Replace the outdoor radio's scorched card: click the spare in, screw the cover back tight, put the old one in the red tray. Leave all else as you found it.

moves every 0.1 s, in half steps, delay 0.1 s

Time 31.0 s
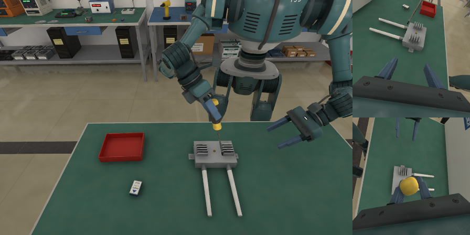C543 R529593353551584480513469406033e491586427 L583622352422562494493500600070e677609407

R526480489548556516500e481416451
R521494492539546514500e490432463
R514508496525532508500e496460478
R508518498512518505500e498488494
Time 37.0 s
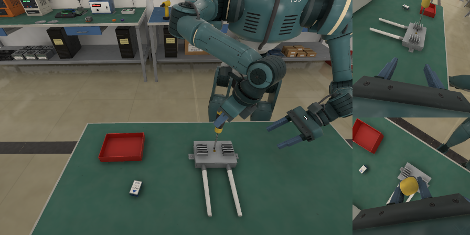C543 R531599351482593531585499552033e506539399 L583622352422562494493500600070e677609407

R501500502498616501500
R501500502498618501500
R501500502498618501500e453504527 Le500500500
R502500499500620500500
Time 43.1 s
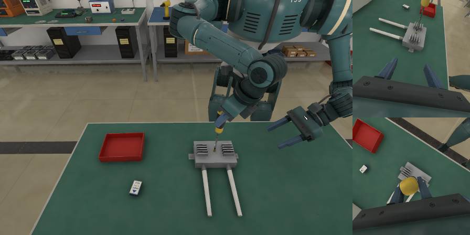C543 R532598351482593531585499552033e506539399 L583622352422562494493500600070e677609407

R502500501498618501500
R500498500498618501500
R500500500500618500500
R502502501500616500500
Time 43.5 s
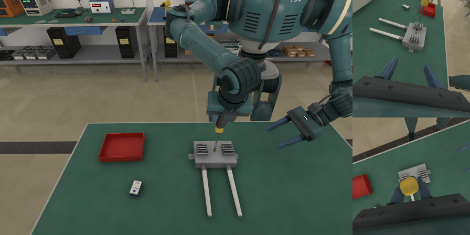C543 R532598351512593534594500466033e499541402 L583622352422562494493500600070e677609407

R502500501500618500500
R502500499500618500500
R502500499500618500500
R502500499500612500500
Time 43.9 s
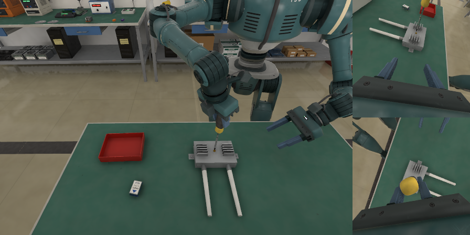C543 R532599351534593511533499406033e485542413 L583622352422562494493500600070e677609407

R502498499500596500500
R502498499502560499500
Re494492508
Le500502500
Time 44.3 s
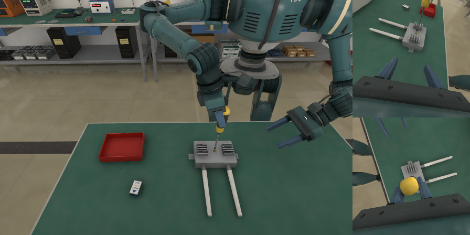C543 R533598351536593495487500401033e480540419 L583622352422562494493500600070e677608407

R500500500500500500500
hold
R499498498
R499504498
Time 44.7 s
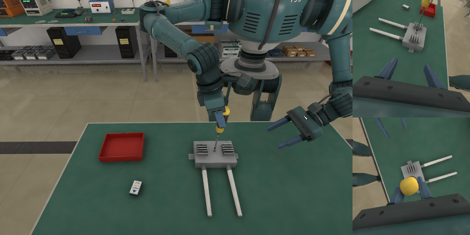C543 R533598351536593495487500401033e480541419 L583622352422562494493500600070e677609407

R499506498e501498498
R500508500e500496500 Le501500502
R500510500
R500510500
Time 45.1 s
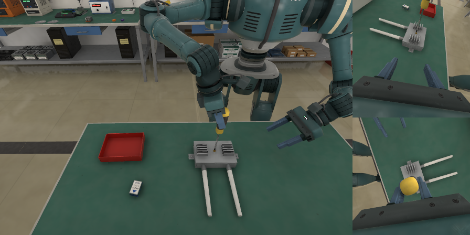C543 R533600350536593495487500401033e480541419 L583622352422562494493500600070e677609407

R500506500500494500500
R500506500500458500500
R498504501500420500500
R498504501500396500500
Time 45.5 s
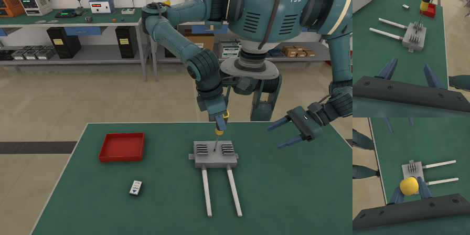C543 R533601351536593507517501402033e484542415 L583622352422562494493500600070e677609407

R498504501498384501500
R496504501498380501500
R496504501498380501500
R496504499498382501500
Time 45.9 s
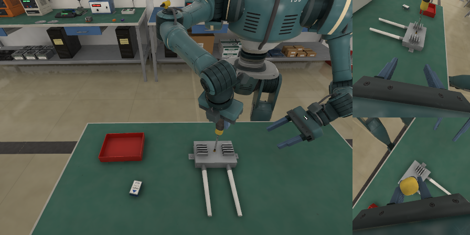C543 R532601351518593532587500451033e498543403 L583622352422562494493500600070e677609407

R496504499498380501500
R493504498498380501500
R493504498498382501500
R495504495498382501500
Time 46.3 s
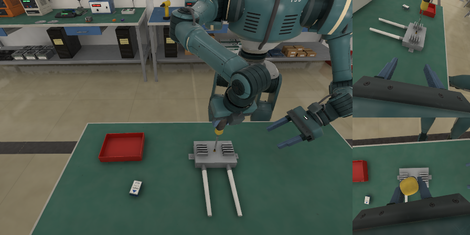C543 R532601351488593534593499537033e506541399 L583622352422562494493500600070e677609407

R495504495498382501500
R495504495498380501500e480476512
R496504495498382501500
R496504495498382501500
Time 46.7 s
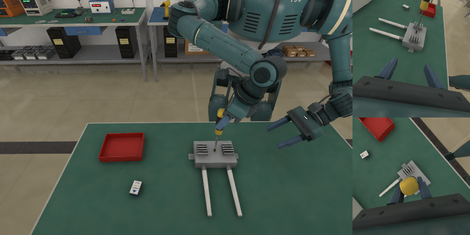C543 R532601351466593512530499595033e503537400 L583622352422562494493500600070e677609407

R498504494498380501500
R498504494498378501500
R499504496500380500500
R499504496500380500500
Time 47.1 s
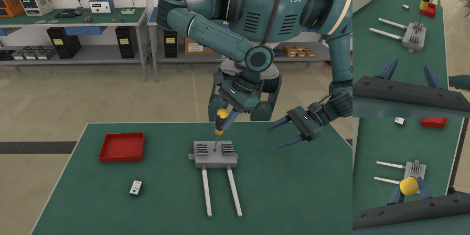C543 R532601350471594481444499583033e492534408 L583622352422562494493500600070e677609407

R501504498500382500500e443494551
R501504498500388500500
R502504499500404500500
R502498499498442501500
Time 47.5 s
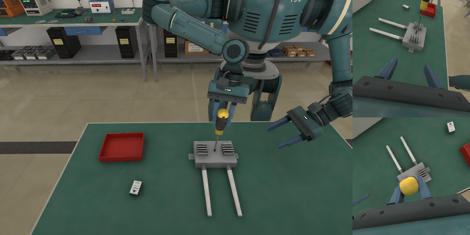C543 R532601350495594465401500516033e481534418 L583622352422562494493500600070e677609407

R502490499498478501500
R502484499
R500486500500506500500
R498492501500542500500
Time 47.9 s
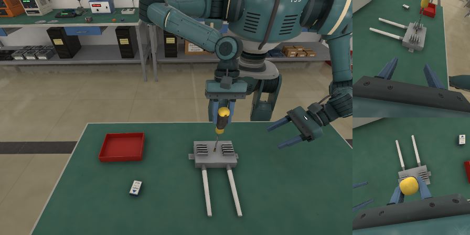C543 R532598350497593464400500508033e480533419 L583622352422562494493500600070e677609407

R498498499500582500500
R498498499501604502500e551488451
R496498499499616502500
R496498501498618501500
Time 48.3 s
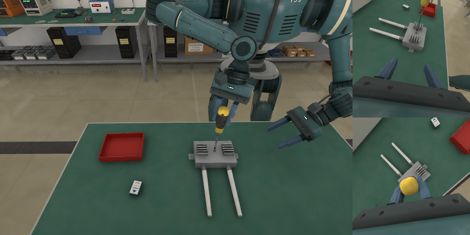C543 R531598350474593476430499572033e490531410 L583622352422562494493500600070e677609407

R499500502498620501500
R499500502498616501500
R501500502498618501500
R501500502498618501500
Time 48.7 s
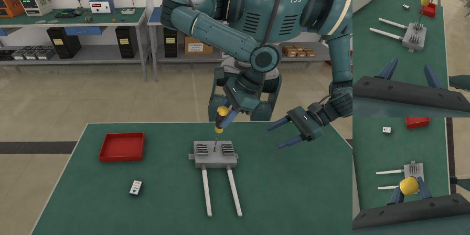C543 R531598350464593506513499599033e501534402 L583622352422562494493500600070e677609407

R501500502498616501500e532512481
R501500502498616501500
R501500502498616501500
R503502503498618501500
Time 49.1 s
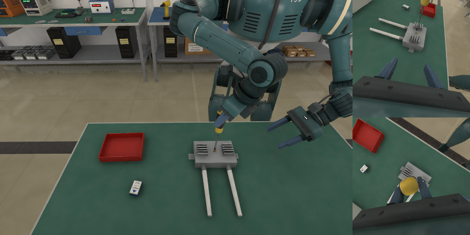C543 R532598351482593531585499552033e506538399 L583622352422562494493500600070e677609407

R502500501498618501500
R502500501498616501500
R502500499500616500500
R502500501500618500500
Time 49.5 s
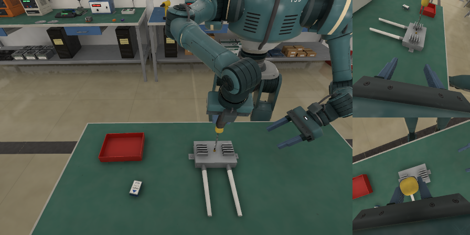C543 R532598351513593534594499466033e500541402 L583622352422562494493500600070e677609407

R502500501501618502500
R504498499500618500500e435496551
R503498497500616500500
R501500498500610500500
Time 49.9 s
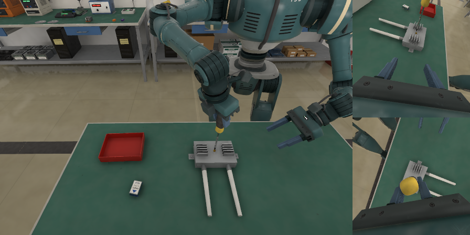C543 R533598351534593511533500406033e486540413 L583622352422562494493500600070e677608407

R500500500500596500500
R500498500500558500500
hold
R499500498502504499500
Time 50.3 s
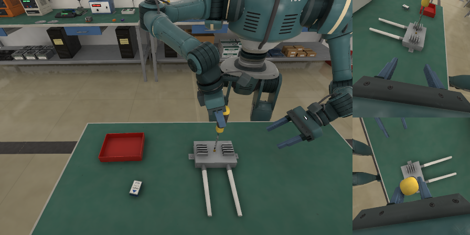C543 R533598350535593495487499401033e480539419 L583622352422562494493500600070e677608407

hold
hold
R501504502
R501508502
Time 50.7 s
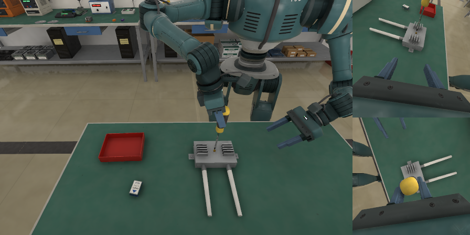C543 R533598350536593495487500401033e480539419 L583622352422562494493500600070e677608407

R501510502
R501510502
R500510500
R500508500500494500500
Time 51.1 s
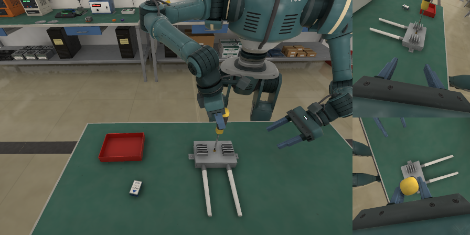C543 R533600351536593495487500401033e480540419 L583622352422562494493500600070e677608407

R501506502500458500500
R499506502501418502500
R499506502501394502500
R497506503500386500500
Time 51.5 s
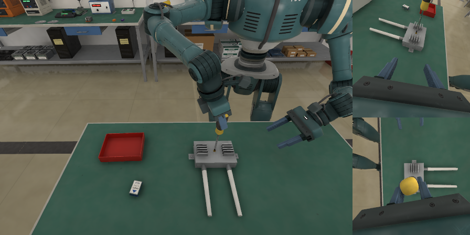C543 R533601351534593514538500407033e486542412 L583622352422562494493500600070e677608407

R496506501500380500500
R496506501500380500500
R496504501499380502500
R494504500498382501500
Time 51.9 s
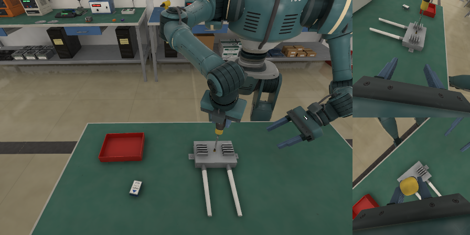C543 R533601352511593535596500471033e500542402 L583622352422562494493500600070e677608407

R493504498500380500500 L500500500
R493504498500380500500e524480489
R493504498498378501500
R495504497498380501500
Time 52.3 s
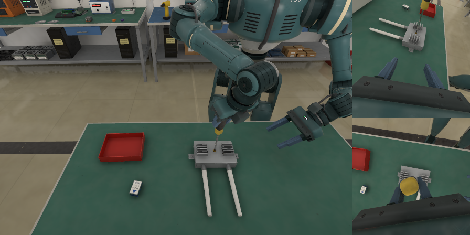C543 R532601351480593530582499557033e506539399 L583622352422562494493500600070e677609407

R495504495501382502500
R496504495501382502500
R496506495500380500500
R496506495500380500500
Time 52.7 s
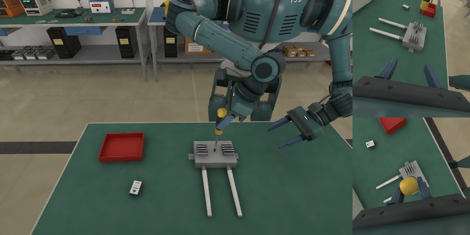C543 R532600351465593504508499600033e501535402 L583622352422562494493500600070e677609407

R498506494500380500500
R501506496500382500500
R501506496500380500500e442492547
R501506498500382500500
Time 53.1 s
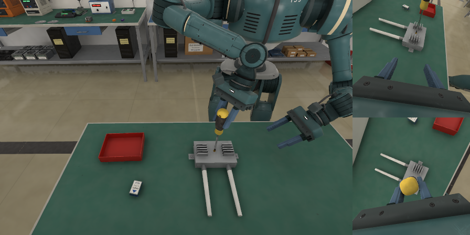C543 R532600350476594474427500568033e489532410 L583622352422562494493500600070e677609407

R502506499500388500500
R504504499501402502500
R502498499501440502500
R500492500
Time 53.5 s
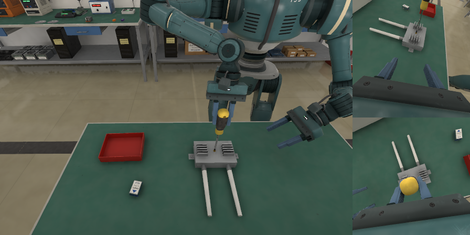C543 R532600350497593464400500508033e481533419 L583622352422562494493500600070e677609407

R500486500
R500486500500506500500
R500492500500542500500e518484483
R498498499498582501500
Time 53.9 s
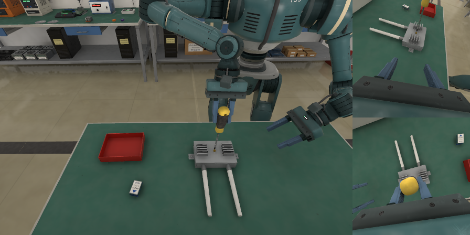C543 R532598350493594465402500520033e482531418 L583622352422562494493500600070e677609407

R498500499499604502500
R496500501500614500500
R496498501498618501500
R497500503498618501500
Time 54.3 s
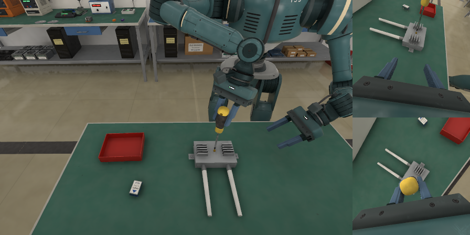C543 R531598350469593482449499586033e493531407 L583622352422562494493500600070e677609407

R499500502498618501500e552510463
R499500502498618501500
R499500504498618501500
R501500504498618501500
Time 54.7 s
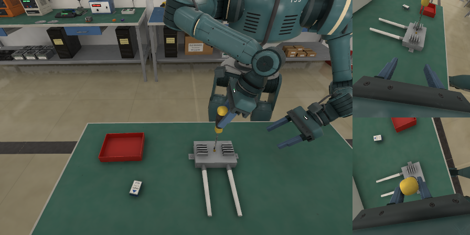C543 R531598351466593513534499594033e503534401 L583622352422562494493500600070e677609407

R501498504498618501500
R502498501498616501500
R502500501498618501500
R502500501498616501500
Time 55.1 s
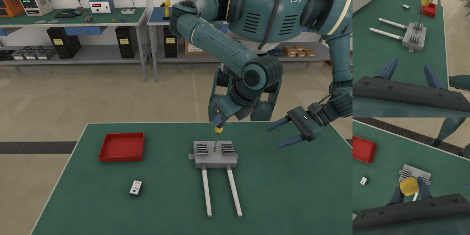C543 R532598351489593534595499532033e505538399 L583622352422562494493500600070e677609407

R502500501499616502500e469504517
R504500501500616500500
R504500501500618500500
R502500499500620500500
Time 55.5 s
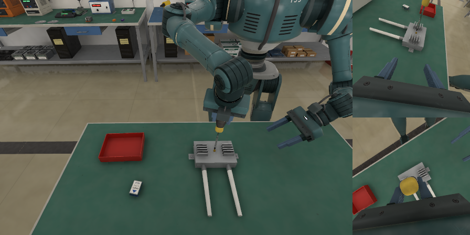C543 R532598351520593530584500446033e496540405 L583622352422562494493500600070e677609407

R502500499500618500500
R503500497500618500500
R503498497500612500500
R501498498500596500500
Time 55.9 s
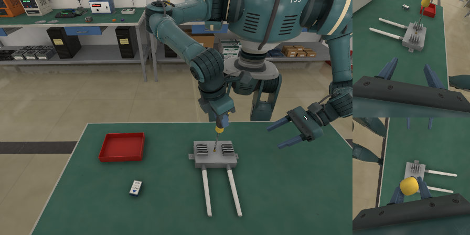C543 R533598351536593504513500401033e483539416 L583622352422562494493500600070e677609407

R500500500500558500500e480482524
R500500500
R500500500502504499500
R500500500
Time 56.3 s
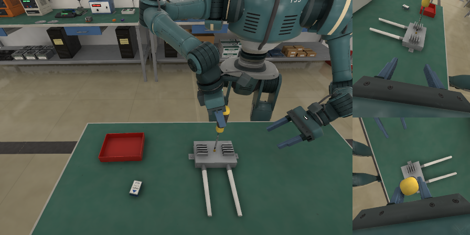C543 R533598351536593495487500401033e480537419 L583622352422562494493500600070e677609407

hold
hold
R499502498
R499506498
R500510500
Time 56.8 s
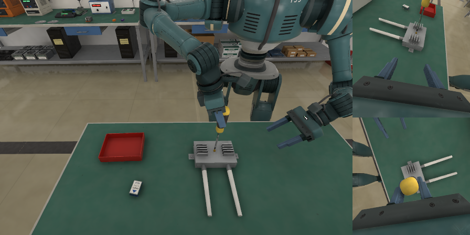C543 R533599350536593495487500401033e480537419 L583622352422562494493500600070e677609407

R500510500
R500510500
R500508500500494500500
R498504501501458502500
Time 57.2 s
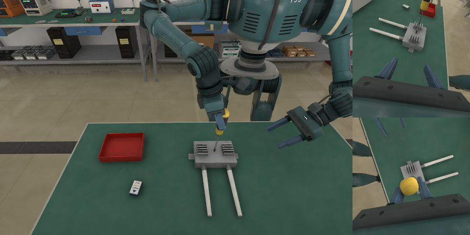C543 R533600350536593496489500401033e480538419 L583622352422562494493500600070e677609407

R498504501501418502500
R497504503501396502500
R497504503498386501500
R495504504498382501500
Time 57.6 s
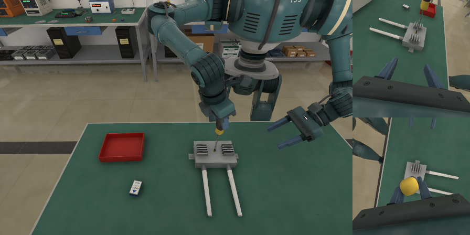C543 R533600351530593521557500418033e490541409 L583622352422562494493500600070e677609407

R494504502498382501500
R494504500498380501500
R493504498499380502500
R493504498499380502500
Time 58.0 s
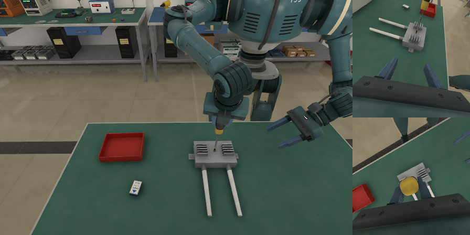C543 R532600352503593537600499493033e503541400 L583622352422562494493500600070e677609407

R493504496498380501500
R493504496498380501500
R492504494498380501500e497474503
R494504493498380501500
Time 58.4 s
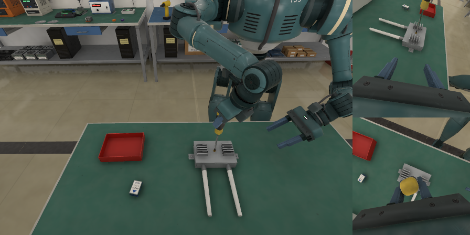C543 R532600351475593525568498573033e506537399 L583622352422562494493500600070e677609407

R494504493498380501500
R496504493498380501500
R496504495498382501500
R498504494498380501500
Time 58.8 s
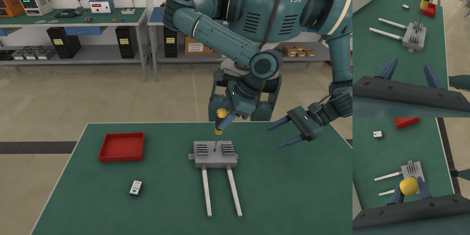C543 R531600350465594496485499599033e498533404 L583622352422562494493500600070e677609407

R500504494498380501500
R501506496498382501500
R503506497500382500500
R503506497500388500500e452500546
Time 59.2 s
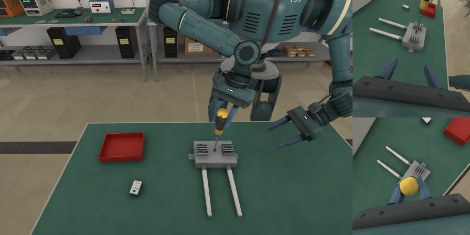C543 R532600350482594470414500551033e486532413 L583622352422562494493500600070e677609407

R504504499500400500500
R502498499498440501500
R500490500
R499486498501496502500
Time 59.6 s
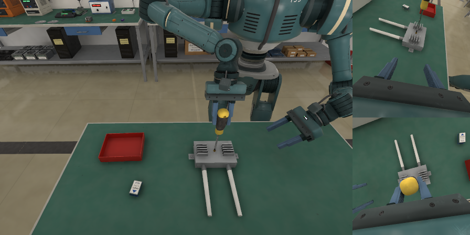C543 R532599349498593464400500507033e481532419 L583622352422562494493500600070e677609407

R500486500501506502500
R500492500500542500500
R498498499498580501500
R496500499498604501500
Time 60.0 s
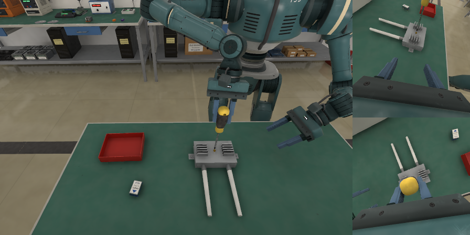C543 R532598349487593467407500537033e484530415 L583622352422562494493500600070e677609407

R496500501500614500500e557494449
R496498501500618500500
R497498503498620501500
R497500503498618501500
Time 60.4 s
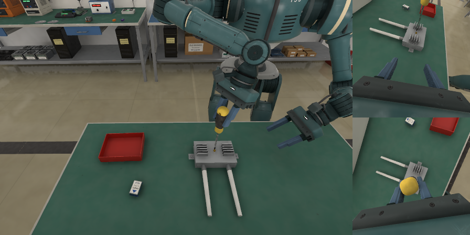C543 R531598350466593490469499595033e496530405 L583622352422562494493500600070e677609407

R499500502498616501500
R501500504498616501500
R501500504498618501500
R501500504498616501500
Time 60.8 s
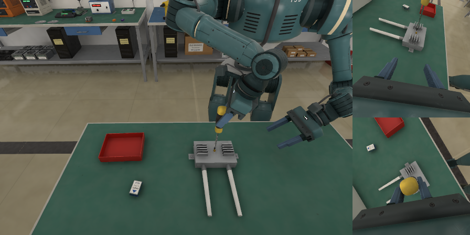C543 R531598351470593520555499584033e505535400 L583622352422562494493500600070e677609407

R501500504498616501500e509514494
R502500501499618502500
R504500501501618502500
R504500501498618501500
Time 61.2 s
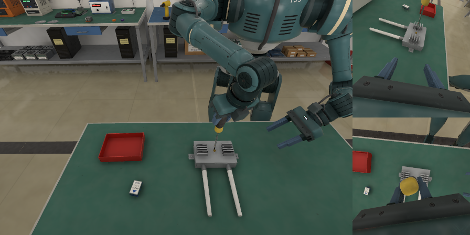C543 R532598351496593536599500511033e505538399 L583622352422562494493500600070e677609407

R502500501498618501500
R502500501500618500500
R504500499500618500500e437498544
R504500499498618501500
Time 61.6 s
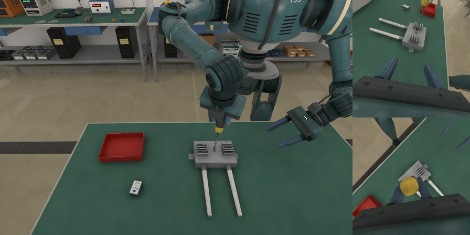C543 R532598351526593525571500429033e493539407 L583622351422562494493500600070e677609407

R504500499498618501500
R501500498500610500500
R501498498502596499500e462480543
R502498499502560499500
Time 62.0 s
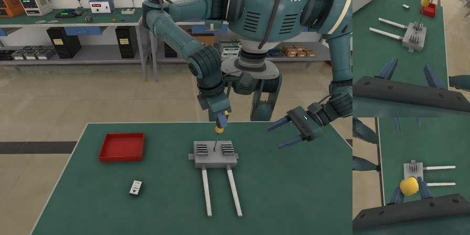C543 R533598351536593498497500400033e481536418 L583622352422562494493500600070e677609407

hold
R499500498500504500500
hold
hold
